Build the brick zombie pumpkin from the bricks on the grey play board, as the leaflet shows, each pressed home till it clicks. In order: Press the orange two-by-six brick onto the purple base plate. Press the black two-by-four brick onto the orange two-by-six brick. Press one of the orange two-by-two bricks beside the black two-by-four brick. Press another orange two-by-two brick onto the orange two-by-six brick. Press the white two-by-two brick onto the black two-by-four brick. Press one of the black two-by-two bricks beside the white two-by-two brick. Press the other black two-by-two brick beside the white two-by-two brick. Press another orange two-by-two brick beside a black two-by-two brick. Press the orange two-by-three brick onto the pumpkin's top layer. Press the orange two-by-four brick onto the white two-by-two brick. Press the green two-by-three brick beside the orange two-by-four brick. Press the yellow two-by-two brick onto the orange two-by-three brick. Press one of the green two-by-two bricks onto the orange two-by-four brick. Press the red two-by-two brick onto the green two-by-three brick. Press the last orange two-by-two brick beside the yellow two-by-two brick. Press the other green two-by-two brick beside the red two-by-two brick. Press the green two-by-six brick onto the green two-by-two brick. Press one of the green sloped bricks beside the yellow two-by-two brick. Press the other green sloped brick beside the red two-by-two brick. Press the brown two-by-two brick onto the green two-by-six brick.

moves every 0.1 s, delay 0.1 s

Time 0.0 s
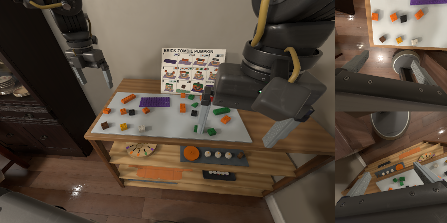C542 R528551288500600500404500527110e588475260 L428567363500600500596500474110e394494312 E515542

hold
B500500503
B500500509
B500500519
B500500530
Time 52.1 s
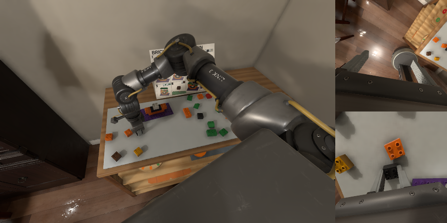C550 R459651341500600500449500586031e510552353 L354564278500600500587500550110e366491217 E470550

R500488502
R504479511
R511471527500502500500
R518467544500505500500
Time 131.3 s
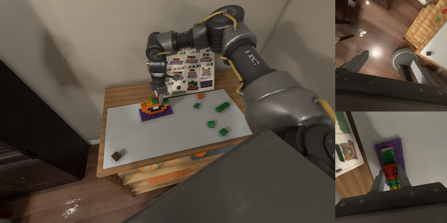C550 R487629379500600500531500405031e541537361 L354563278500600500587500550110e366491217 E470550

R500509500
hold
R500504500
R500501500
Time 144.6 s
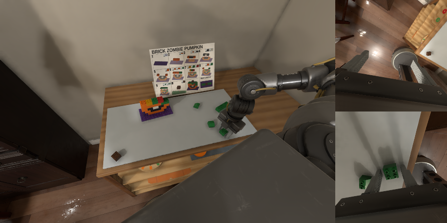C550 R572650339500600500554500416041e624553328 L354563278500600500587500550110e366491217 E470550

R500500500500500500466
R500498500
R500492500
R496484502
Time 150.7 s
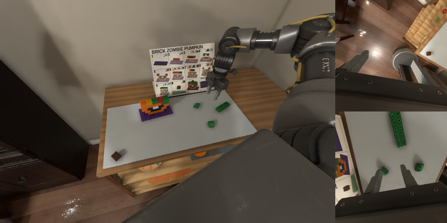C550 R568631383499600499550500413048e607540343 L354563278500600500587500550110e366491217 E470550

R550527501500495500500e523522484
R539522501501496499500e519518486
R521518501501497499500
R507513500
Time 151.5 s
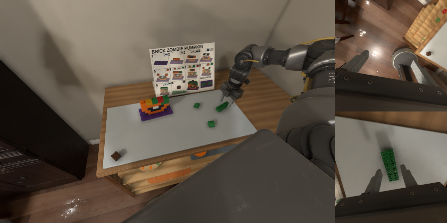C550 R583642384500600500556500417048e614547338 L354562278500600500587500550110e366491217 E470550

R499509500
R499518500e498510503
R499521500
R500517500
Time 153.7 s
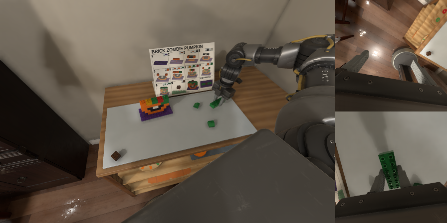C550 R565637383500600500553500415031e606546344 L354562278500600500587500550110e366491217 E470550

R431476495499505500500e456483526
R429476494499505500500e452482525
R430477494499505500500e448478522
R430477495500505500500e444477519
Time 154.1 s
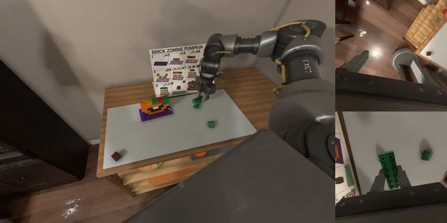C550 R538629381500600500547500412031e588539354 L354563277500600500587500550110e366491217 E470550

R431476495500505500500e443477515
R430476494500505501500e439475511
R430476495500505501500e437476507
R431477495500505500500e437480503
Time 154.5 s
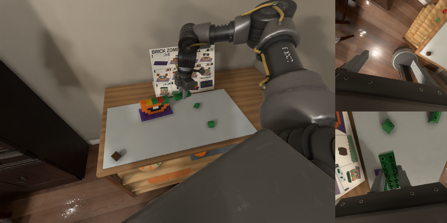C550 R511620379500600500541500409031e564530359 L354563278500600500587500550110e366491217 E470550

R430479495500505500500e436487500
R434488495500505500500e437488496
R442503495500505501500e443496495
R459516497500505501500
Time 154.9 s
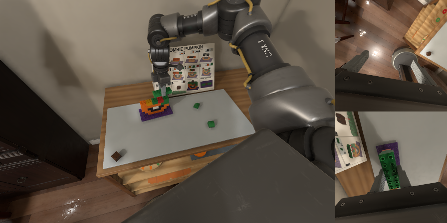C550 R485615377500600500534499406031e540525358 L354563278500600500587500550110e366491217 E470550

R479520499
R494516501501502500500
hold
hold
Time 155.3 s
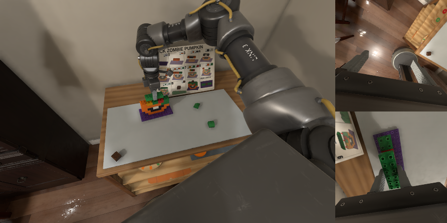C550 R479621377500600500531500405031e533529358 L354563277500600500587500550110e366491216 E470550

hold
R500500499
hold
R501504500
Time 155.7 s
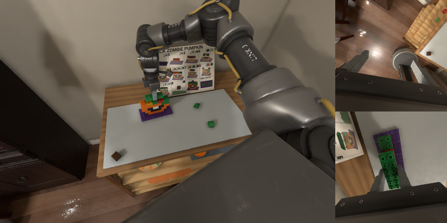C550 R480621377500600500531500405031e534529358 L354563278500600500587500550110e366491217 E470550

R500507500
R500508500
R499507500
R500508500
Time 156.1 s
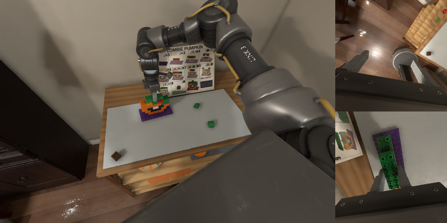C550 R479624377500600500531500405031e533531359 L354563278500600500587500550110e366491217 E470550

R500510500
R500514500
R500518500
R500519500
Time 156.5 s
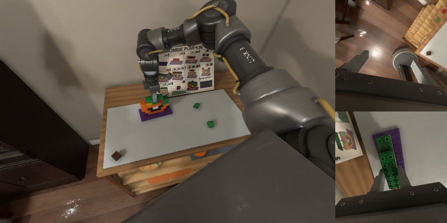C550 R479625378500600501531501405031e533532360 L354563278500600500587500550110e366491218 E470550

R501516500
R501511500
R501507500
R501504500
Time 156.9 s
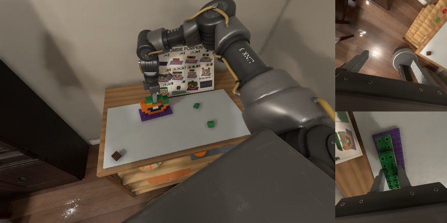C550 R479625378500600501531501405031e533532359 L354563278500600500587500550110e366491217 E470550

R500502500
R500502500499500500500
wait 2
R500500500500500500500
hold
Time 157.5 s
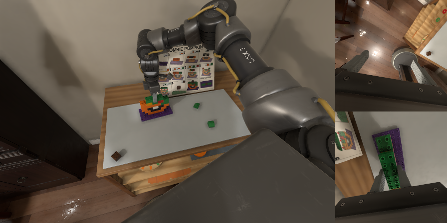C550 R479625377500600501531501405031e533532359 L354563278500600500587500550110e366491217 E470550

hold
hold
R500500500500500500517
hold
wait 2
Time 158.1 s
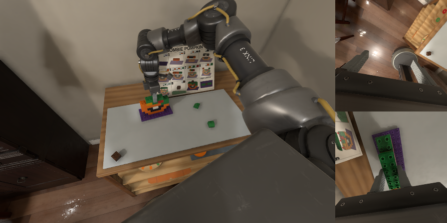C550 R479625377500600501531501405042e533532359 L354563278500600500587500550110e366491217 E470550

hold
hold
R500498500
R500491500499500500500
R504480500499501500500
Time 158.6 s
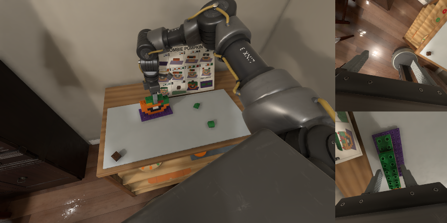C550 R479623377500600500531500405048e533531359 L354563277500600500587500550110e366491216 E470550

R512464501500504500500
R525462504500509500500
R543481507500515500500
R558507510499519500500
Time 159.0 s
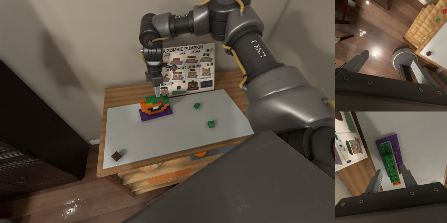C550 R488612379500600500521500402048e544525359 L354563278500600500587500550110e366491217 E470550

R564525511499520500500e556516505
R563531512500520500500e553518502
R561533510500520500500e551520499
R560533509500521500500e548523497
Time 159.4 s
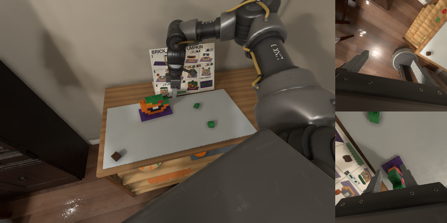C550 R512623382500600500493500400048e564532359 L354563277500600500587500550110e366491216 E470550

R561533509500521500500e547522494
R559533510500520500500
R554532510500520500500
R543528508500518500500
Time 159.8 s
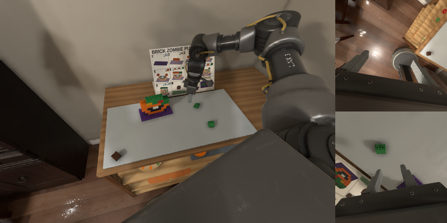C550 R535636386499600500466499406048e581540356 L354563278500600500587500550110e366491216 E470550

R529522505501514499500
R514515502501509500500
hold
R501502500500501500500
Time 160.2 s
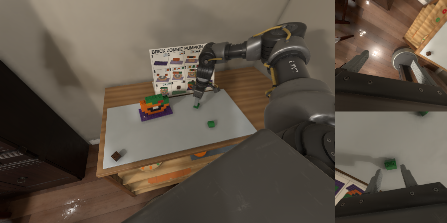C550 R543642387500600500453500412048e587545355 L354563278500600500587500550110e366491217 E470550

hold
hold
R500509500
R499518500
R500522500
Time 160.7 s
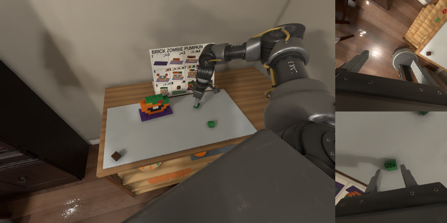C550 R543646388500600500453500412048e586547356 L354563278500600500587500550110e366491217 E470550

R500517500
R500510500
hold
hold
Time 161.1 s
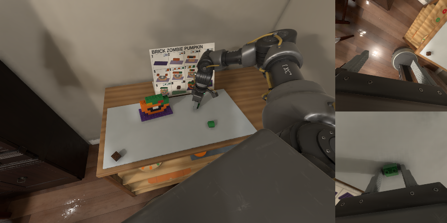C550 R543650387500600500453500412048e585549356 L354563278500600500587500550110e366491217 E470550

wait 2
R501500500500500500460
R501500500500500500460
R500500500500500500460
R500500500500500500466
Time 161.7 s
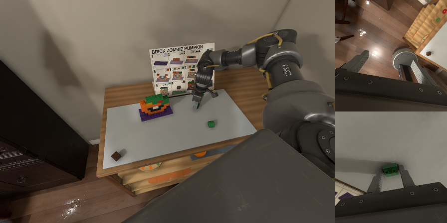C550 R543650387500600500453500412031e585549356 L354563278500600500587500550110e366491217 E470550

hold
hold
R500495499
R500488499
R498474500500499500500e503485498
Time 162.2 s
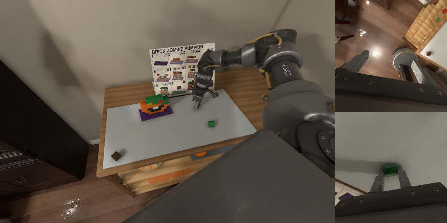C550 R543648387500600500453500412031e586548356 L354563278500600500587500550110e366491216 E470550

R496459500500496500500e503475497
R490446498500493500500e500469497
R483440496500489500500e494468498
R471446494499486499500e484470501
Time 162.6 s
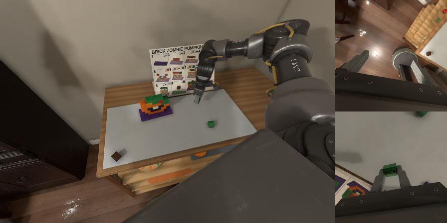C550 R540630387499600501461500408031e586538354 L354563278500600500587500550110e366491217 E470550

R458457491499484499500e471473505
R445472489499484499500
R438484488500485500500
R435493487500485500500
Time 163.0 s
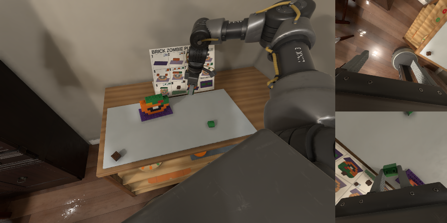C550 R520617383500600500481500402031e572529357 L354563278500600500587500550110e366491217 E470550

R435496487500485501500
R435497487500484501500e443494504
R436497486500485500500e441493500
R435497486500485500500e440495497
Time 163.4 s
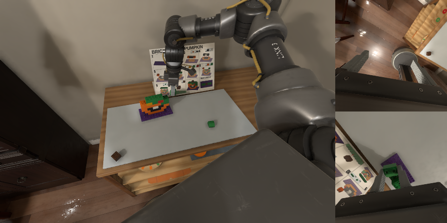C550 R495616378500600500502500400031e550527359 L354563278500600500587500550110e366491217 E470550

R436497486500485500500e440497493
R437498487500484501500
R443500489500484501500
R456504491500487501500
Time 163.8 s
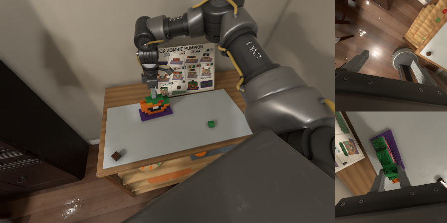C550 R474615374500600500520500402031e527527356 L354563278500600500587500550110e366491217 E470550

R473508494500491500500
R488508498501495500500
R497505500
hold
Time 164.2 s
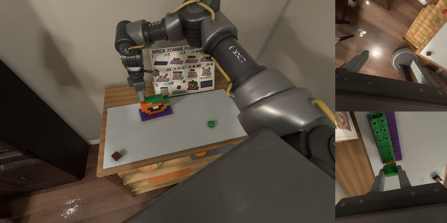C550 R463617372500600500531500405031e519529354 L354563278500600500587500550110e366491217 E470550

hold
hold
R500506500
R501511500
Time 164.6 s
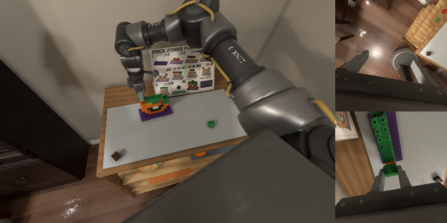C550 R464618372500600500531500405031e519529354 L354563278500600500587500550110e366491217 E470550

R502514500
R503512501
R502510501
R501508500
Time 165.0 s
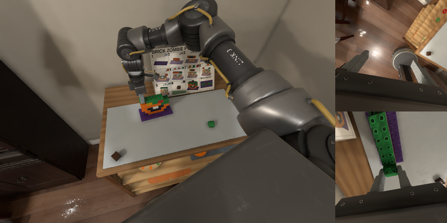C550 R464623372500600500531500405031e520532355 L354563278500600500587500550110e366491217 E470550

R500508500
R501510500
R501509500
hold
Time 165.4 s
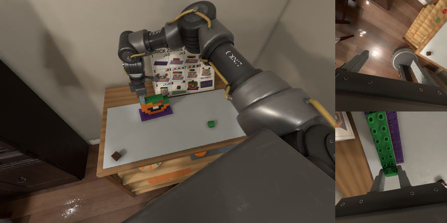C550 R464625372500600501531501405031e519534356 L354563278500600500587500550110e366491217 E470550

R501504500
R501501500
hold
hold
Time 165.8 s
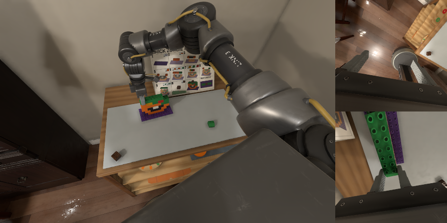C550 R464625372500600500531500405031e520534356 L354563278500600500587500550110e366491217 E470550

hold
R501501500500500500517
hold
hold
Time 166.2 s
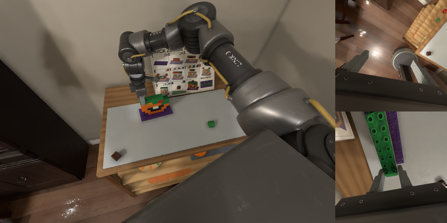C550 R464625372500600500531500405047e520534356 L354563278500600500587500550110e366491217 E470550

hold
R499498500
R499491500
R501482499500499500500
R509466498500496500500e512474498
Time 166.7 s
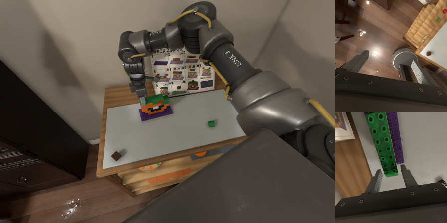C550 R464623372500600500531500405048e520532355 L354563278500600500587500550110e366491217 E470550

R520457496500491500500e523465498
R540468492500484500500
R557490488499479500500
R567511487499475500500
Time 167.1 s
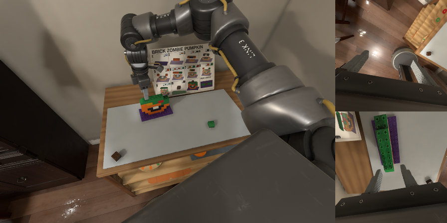C550 R475611370500600501545501411048e535522357 L354563278500600500587500550110e366491217 E470550

R567520487499474500500
R567525486499474499500
R565524485500475499500e558510501
R566524485500474499500e559510497
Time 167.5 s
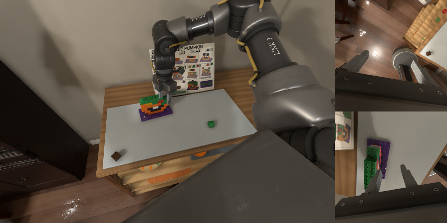C550 R500618364500600500573500431048e559525358 L354563277500600500587500550110e366491216 E470550

R566524485500474500500e560513493
R566524486499475500500
R567525486499475500500e564529486
R566524487500474500500
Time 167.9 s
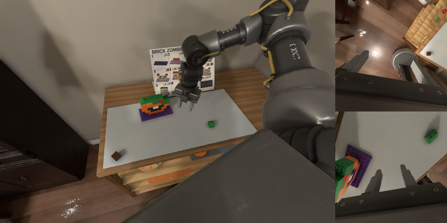C550 R526627358500600500592500461048e584532354 L354563278500600500587500550110e366491217 E470550

R564524486500474500500
R559524487500474499500
R551524489500475499500e547528473
R537520492500480499500
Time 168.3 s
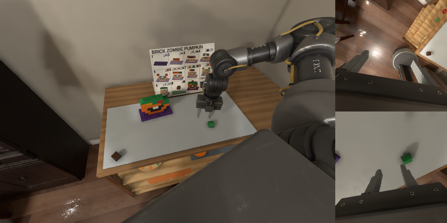C550 R552638353500600500600500499048e606543344 L354563278500600500587500550110e366491217 E470550

R522516495500488500500
R508508499501494500500
hold
hold
